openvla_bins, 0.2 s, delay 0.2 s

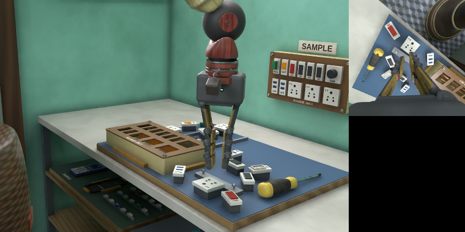R 91 88 837, -1 97 25, -97 -8 24, 15. Camera 380, 2 -97 -25

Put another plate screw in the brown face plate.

136 130 124 129 71 114 30
